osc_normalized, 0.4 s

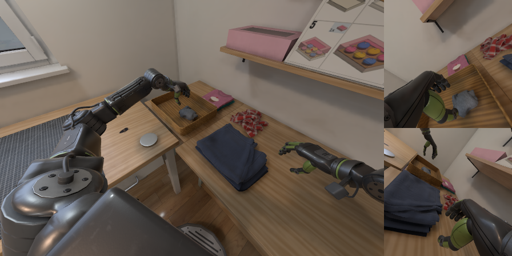R 483 -160 1000, 21 21 -96, 68 67 30, 51, tips 15 14 124, 21 79 125, 4 80 126, -12 80 122, -28 82 109. L 606 374 1033, 23 -4 -97, -96 17 -23, 55, tips 15 -12 124, 21 -82 126, 4 -82 125, -12 -82 122, -28 -84 109. Base. Head 29 46. Camera 94 39 1432, 61 33 -72, 48 -88 0

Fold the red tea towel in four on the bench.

[0.245, 0.164, 0.012, 0.005, 0.010, -0.318, -0.06, 0.000, 0.000, 0.000, 0.000, 0.000, 0.000, 0.000, 0.000, 0.000, 0.000, 0.000, 0.000, 0.000, 0.000, 0.000, -0.007, -0.220, 0.042, -0.015, -0.022, -0.144, -0.14, 0.000, 0.000, 0.000, 0.000, 0.000, 0.000, 0.000, 0.000, 0.000, 0.000, 0.000, 0.000, 0.000, 0.000, 0.000, 0.000, 0.000, 0.000, 0.000, 0.000]
